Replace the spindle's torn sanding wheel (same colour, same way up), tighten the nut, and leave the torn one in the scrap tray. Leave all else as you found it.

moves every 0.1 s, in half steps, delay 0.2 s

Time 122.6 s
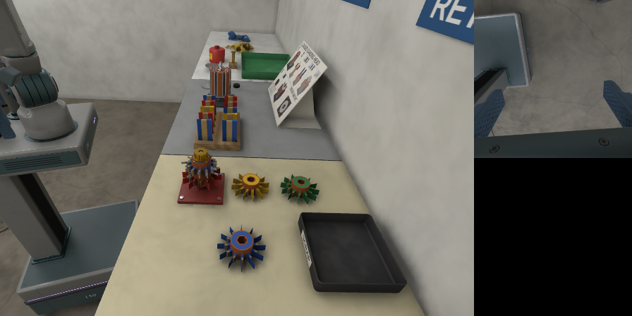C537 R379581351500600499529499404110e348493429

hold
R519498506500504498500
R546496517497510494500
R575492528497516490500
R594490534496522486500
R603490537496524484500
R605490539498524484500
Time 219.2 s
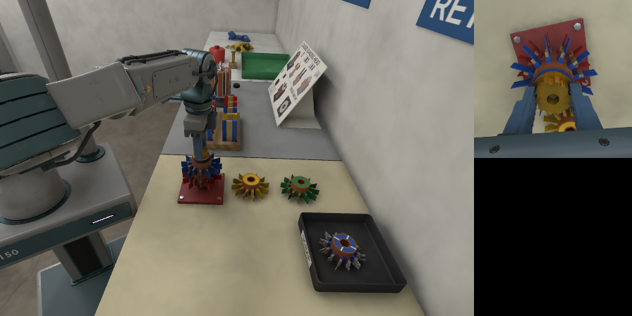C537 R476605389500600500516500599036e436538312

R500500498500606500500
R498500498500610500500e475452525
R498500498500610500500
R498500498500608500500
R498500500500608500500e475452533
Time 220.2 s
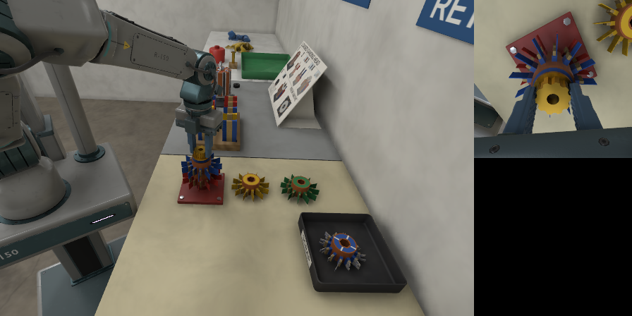C537 R476605389500600500588500453036e424516325

R500500498498608500500
R500500498498608500500
R500500500500608500500e481472544
R500500500500608500500
R500500500500608502500
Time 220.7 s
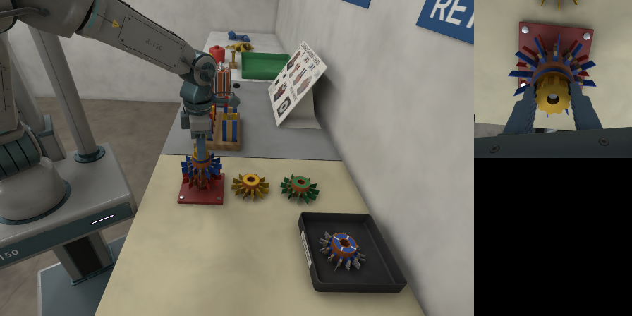C537 R476605389500600500508500400036e417506337

R500500500500608502500
R500500500500608502500e488488534
R500500500500608502500
R500500500500608502500
R500500500500608500500
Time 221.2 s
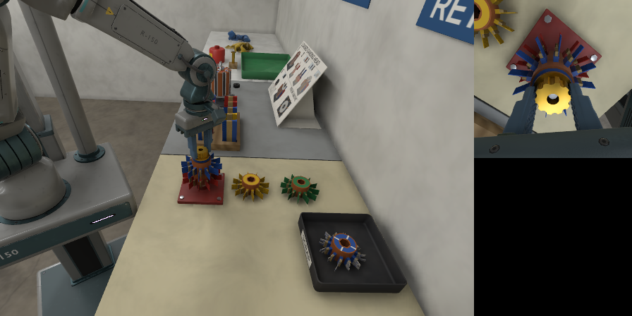C537 R476605389500600500420500440036e412501348

R500500500500608502500e492494523
R500498500500608502500
R500498498500608502500
R500498498500606502500
R500498500500594502500
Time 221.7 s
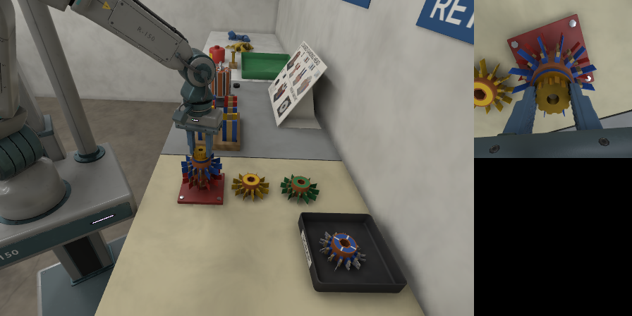C537 R476605389501600500406500535036e409498356

R500498500500578502500
R500498500500546502500
R500498500500516502500
hold
hold
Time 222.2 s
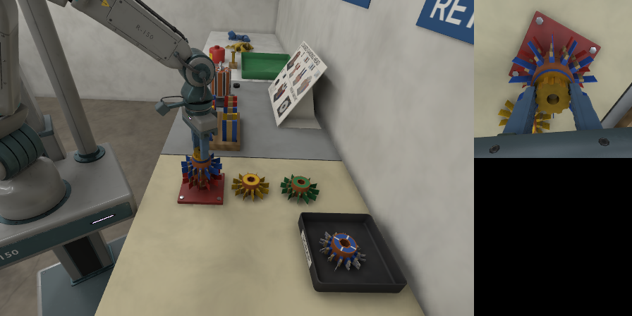C537 R476605389501600500447500585036e408497361

R500500500500482502514
R500500500500460502500
R500500498500430502500
R498500500500406500500
R498500500500394500500
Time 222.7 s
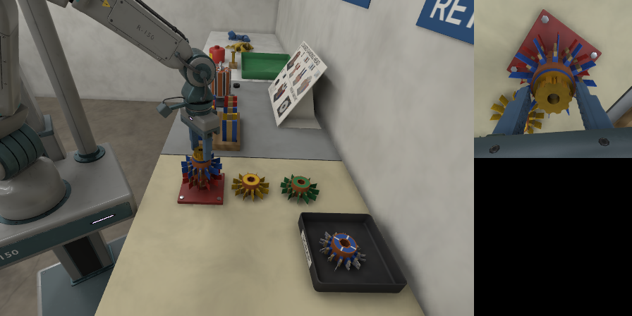C537 R476605389500600500432500573050e408498360

R498500500500390500500
R500500500500390500500
R500500500500392500500e513508468
R500500500500392502500
R500500498500392502500
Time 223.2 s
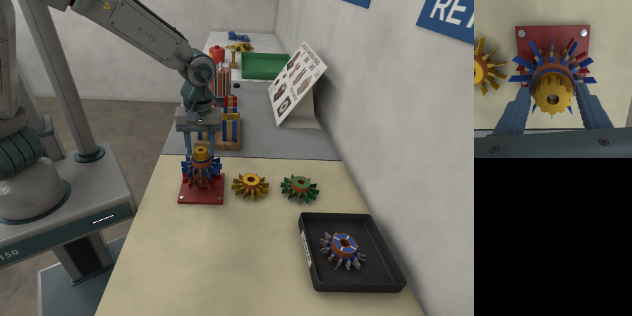C537 R476605389501600500401500483050e410499355

R498500500502392500500
R498500500502392500500
R500500500500390500500e516516462
R500500500500390500500
R500500500500392500500
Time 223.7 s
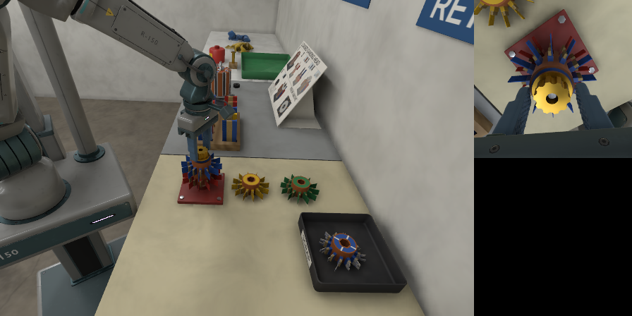C537 R476605389500600500461500408050e413501347

R500500500500392500500e521524457
R500500500500392500500
R500502498500392500500e525532453
R498500500500392500500
R500500500500392500500
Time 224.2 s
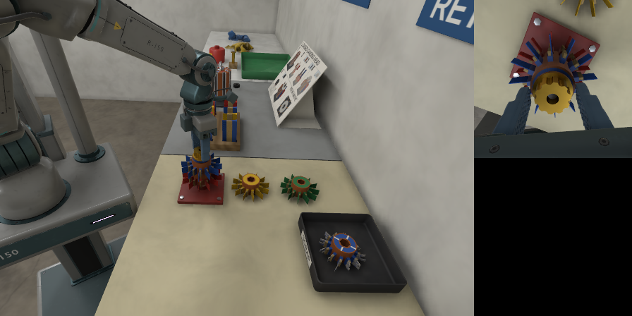C537 R476605389500600500558500418050e418507336

R500500500500392500500e527542455
R500500500500392500500
R500500500500392500500
R500500500500392500500e528548463
R500502500500392500500
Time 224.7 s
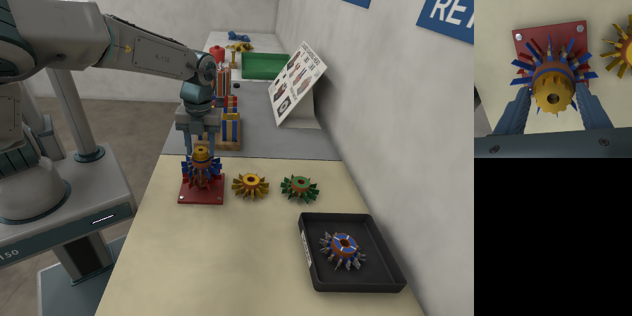C537 R476605389500600500600500505050e425517324

R500502498500392500500
R498500500500390500500e525550471
R500500500500392500500
R502500500500406500500e522546479
R500500500500424500500
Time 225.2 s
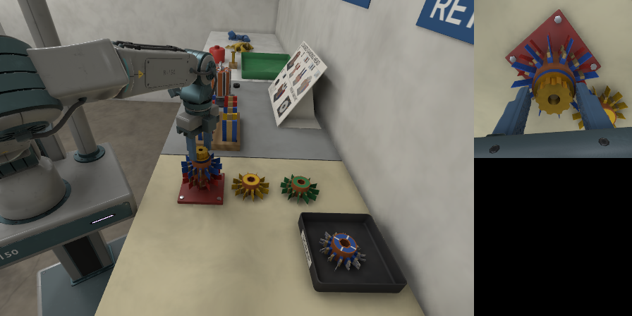C537 R476605389500600500548500587050e432530315

R498500500500454500500
hold
hold
hold
R500500500500518500460
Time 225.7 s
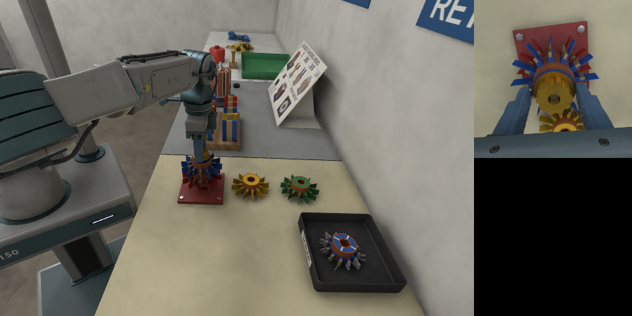C537 R476605389500600500504500600050e435538312

R500500500500540500460
R500500500500570500463e487472511
R500500498500596500500
R500498498500608500500e476452523
R500498498498608500500
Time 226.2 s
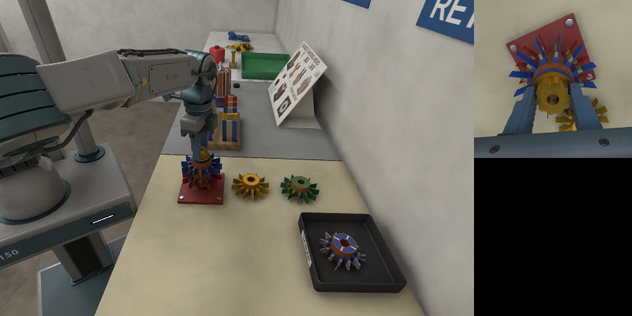C537 R476605389500600500541500591036e434534313

R500498498498608500500e475452531
R500498498498610500500
R498498498500610500500
R498500500498608500500e474454539
R498498500498608500500
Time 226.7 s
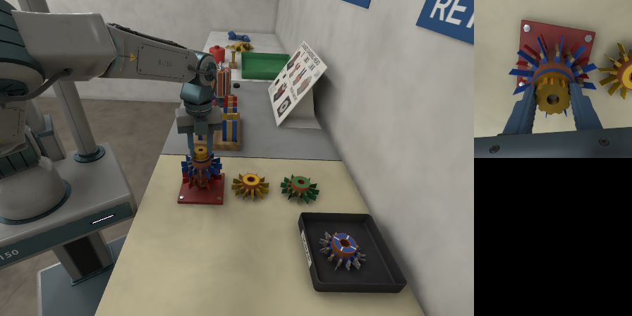C537 R476605389500600500599500514036e427521321

R498498500498608500500
R498498500498610500500e475462545
R498498498500610500500
R498498498500608500500
R500500498500608500500
